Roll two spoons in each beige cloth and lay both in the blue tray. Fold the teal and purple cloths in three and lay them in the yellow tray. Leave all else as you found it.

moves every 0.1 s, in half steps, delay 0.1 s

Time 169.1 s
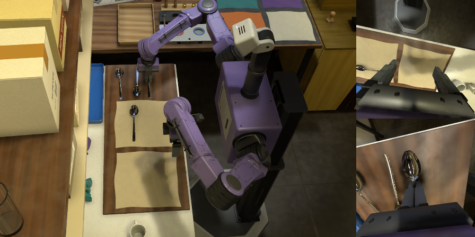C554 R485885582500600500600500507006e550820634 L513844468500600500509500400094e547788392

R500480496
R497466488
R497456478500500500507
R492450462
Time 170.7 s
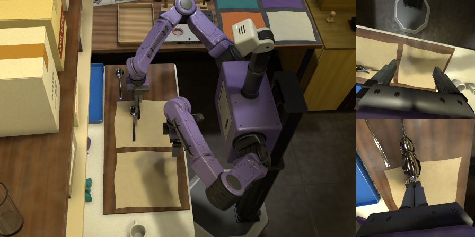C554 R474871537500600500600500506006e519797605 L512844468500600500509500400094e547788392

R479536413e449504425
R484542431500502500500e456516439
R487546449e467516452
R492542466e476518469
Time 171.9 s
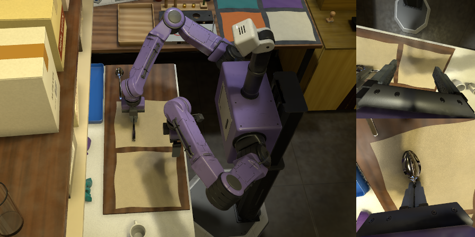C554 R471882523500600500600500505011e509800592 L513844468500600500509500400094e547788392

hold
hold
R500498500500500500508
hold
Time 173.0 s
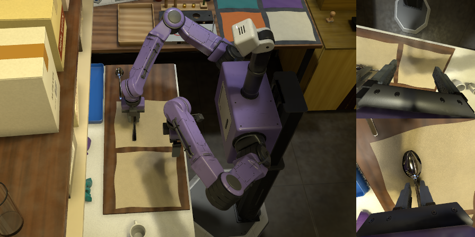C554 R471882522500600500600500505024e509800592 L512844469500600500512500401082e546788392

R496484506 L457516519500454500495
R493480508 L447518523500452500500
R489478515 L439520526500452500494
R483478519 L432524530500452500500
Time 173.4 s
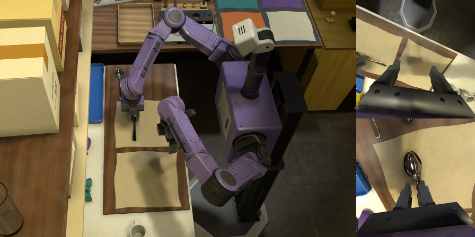C554 R470879523500600500600500505024e510799593 L505847471500600500535500406071e541787397

R480480525 L424528533500452502494
R474482532 L418534537500452502500
R472486536 L412536540500454502494
R470490538 L410540540500454502500
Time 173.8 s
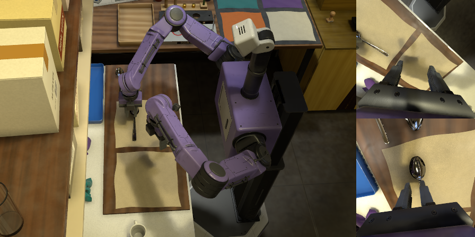C554 R467876527500600500600500505024e511799595 L494851476500600500558500418059e533788405

R468494538 L408544540500452502494
R468498540 L408548542500452502500
R468502540e503516518 L408552542502452502494
R468506540 L412556542502452502500
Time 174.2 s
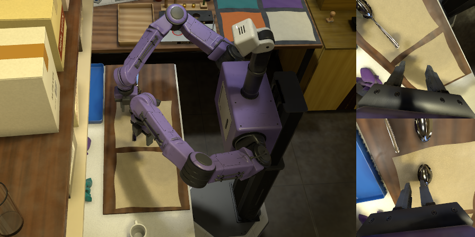C554 R462875533500600500600500505024e512800597 L480858483500600499576499436047e524792415

R468510538 L416558539500452502494
R470512536 L424562537500452502500
R474516532 L430562534500454502495
R480520527 L442562530500454502500
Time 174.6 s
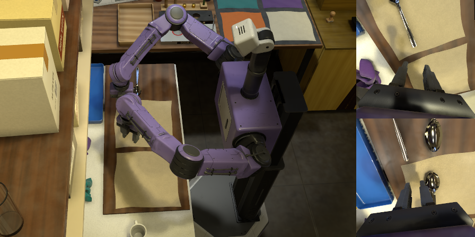C554 R457877539500600500600500505024e512802599 L467867489500600500590499457036e517799425

R483524521 L450562527500454502494
R489524515 L459560523500452502500
R493522510 L469556518502452502494
R496518506 L477548513502452502500
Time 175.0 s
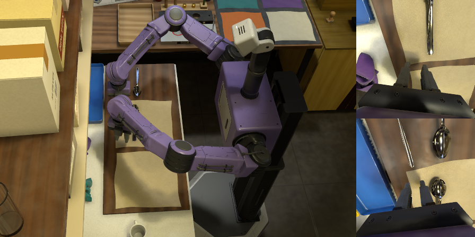C554 R455880542500600500600500505024e512804600 L459876493500600499598500481024e513805432

R498514502 L485538509502454500500
L490526507500466500500
hold
hold
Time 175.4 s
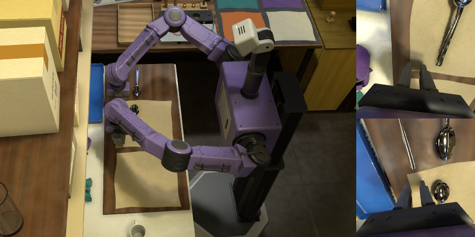C554 R454882543500600500600500505024e511805600 L457882494500600500600500504024e512809434

hold
hold
hold
R500504500 L500504500
R500508500 L500508500
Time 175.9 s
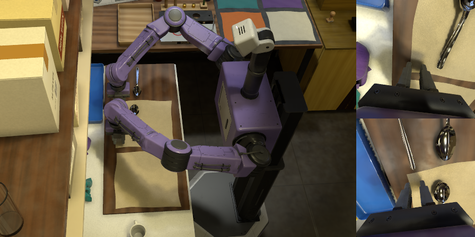C554 R454883543500600500600500505024e511805600 L457883494500600500600500505024e512809434

R500516500 L500516500
R500520500 L500520500
R500522500 L500520500
R500518500 L500516500
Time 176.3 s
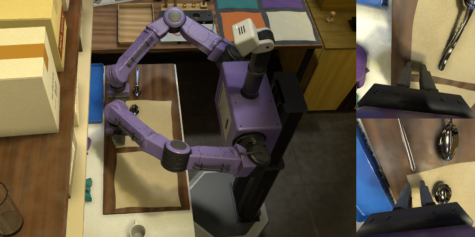C554 R454885543500600500600500505024e511806599 L457885495500600500600500505024e512810435

L502512500
R502510500
hold
hold
R502508502500500500496 L502508500500500500496
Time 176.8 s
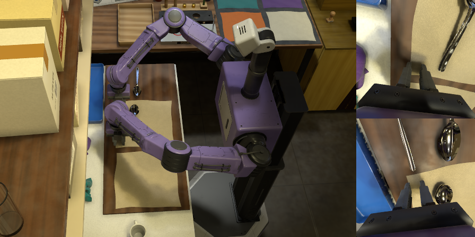C554 R454885543500600500600500505024e511806599 L457885495500600500600500505024e512811435

R504506502 L504506500
R506506502500500498496 L504504500500500500496
R506506502500500498500 L506504500
R506506502500500498496 L506504500500500498496
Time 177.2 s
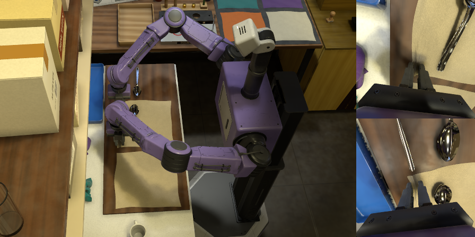C554 R455885543500600500600500505016e511806600 L457885495499600500600501505016e512810434

R508506502e502508508 L508504500
R508506502500500500497 L508504500500500500497
R508506502
R508506502500500500497 L506504500500500500497
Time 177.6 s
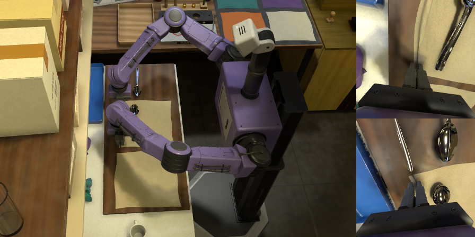C554 R456885543499600500600501505009e512807601 L458885495500600500600500505008e512810433

L506504500
R504506500500500498505 L506504500500500498505
hold
hold
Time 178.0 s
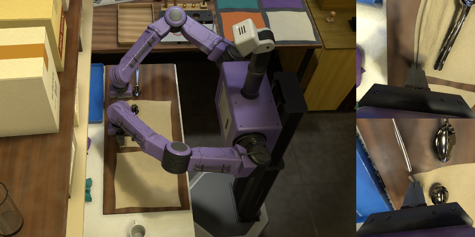C554 R457885543499600500600501505005e512807601 L459885494500600500600500505004e512810433

R502506500500500498497 L500504500500500500497
hold
hold
hold
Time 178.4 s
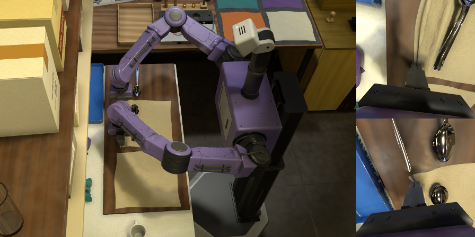C554 R457885543500600500600500505002e512807601 L459885495499600500600501505001e512810433

hold
R500506502500500500505 L500504500500500500505
hold
hold
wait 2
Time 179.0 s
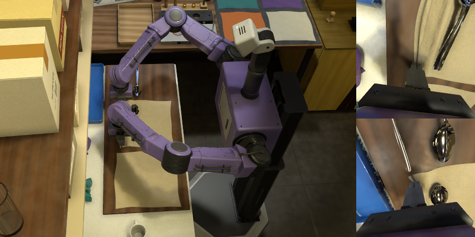C554 R457885543499600500600501505002e512807602 L459885494499600500600501505002e512810433

hold
R500500502500502506500 L500498500498500506500
R502494502499502514500 L502492500499500514500
R502484502499500520500 L504484500499500520500
R506476502499500524500 L506474502499500524500
R510468499500500526500 L510468501499500524500
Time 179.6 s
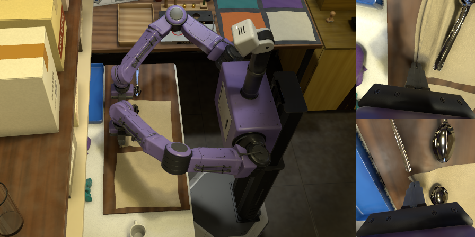C554 R457884543493600499600507505002e514805604 L459884495493600499600507505002e513807430

R514466499498500526500 L514464501498500526500
R518466499498500526500 L520466501498500526500
R522466501497500524500 L526468502498500526500
R530472502497500524500 L534472504497500524500
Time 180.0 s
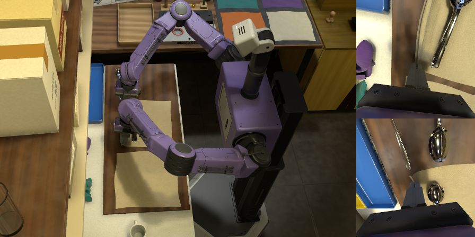C554 R459879543479598499598521505002e519803609 L461879495479598498598521505002e516801426

R536476502499500524500e534502538 L540478504497500524500
R542486501499500524500e534506538 L544488503499500524500
R542494501499500524500 L544498503499500524500
R540504502500500526500 L544506503499500524500
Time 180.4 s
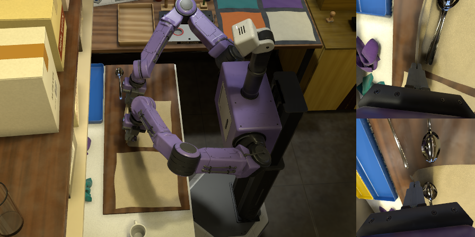C554 R464876543466594498594534505002e525803615 L467876495466594498594534505002e519797424

R538510502498500526500 L540512504497500524500
R534514502498500526500 L536514504497500524500
R530514502497500524500 L530516502498500526500
R526516502497500524500 L524516503498500526500
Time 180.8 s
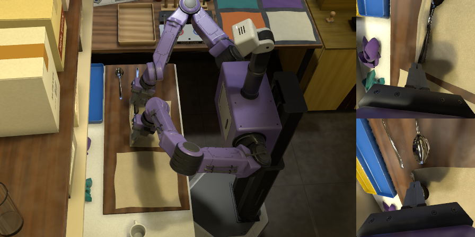C554 R470877544454589497588546504002e528805619 L473877496454589497589546505002e520794424

R520514501499500524500 L520516501497500524500
R514510499499500518500 L514510501499500518500
hold
hold
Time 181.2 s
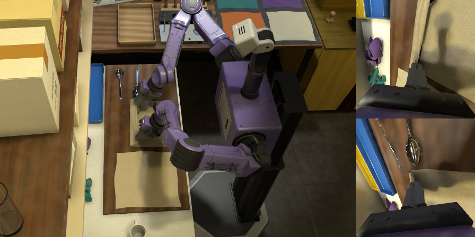C554 R473879544444583496582556504002e530807621 L476880496444582496582557504002e520793426

R500500500
hold
hold
hold
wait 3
